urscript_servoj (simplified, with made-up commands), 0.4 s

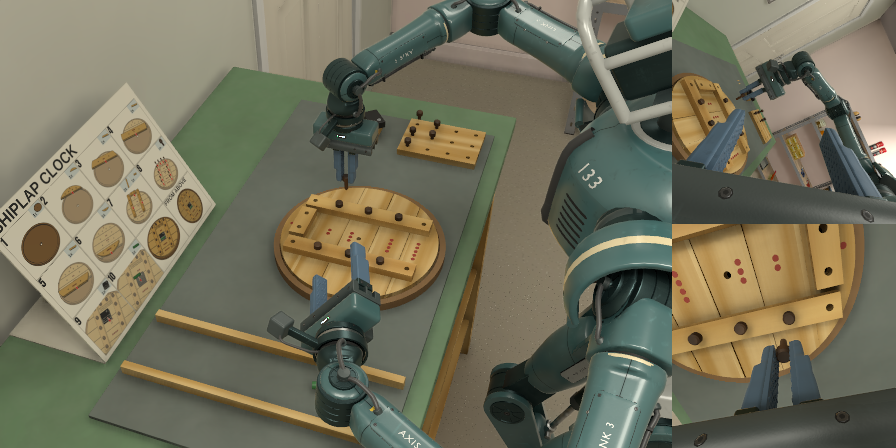R joints 99 38 -109 87 -82 78 -38, 517 -204 115, -1 0 -100, 100 -9 -1, 12. L joints 26 71 -31 112 -20 44 -36, 435 182 268, 26 -97 0, -62 -17 77, 73. Torso joints 414. Base. Camera 244 915 1054, 19 -71 -68, -97 -24 -1
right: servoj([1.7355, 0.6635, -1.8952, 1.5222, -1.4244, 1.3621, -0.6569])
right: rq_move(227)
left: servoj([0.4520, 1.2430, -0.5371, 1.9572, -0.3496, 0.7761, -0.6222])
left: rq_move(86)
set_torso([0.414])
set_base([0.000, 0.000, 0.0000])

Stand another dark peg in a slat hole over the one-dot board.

right: servoj([1.6666, 0.3119, -1.8377, 1.1489, -1.3882, 1.3926, -0.6712])
right: rq_move(255)
left: servoj([0.4512, 1.2430, -0.5363, 1.9569, -0.3485, 0.7771, -0.6231])
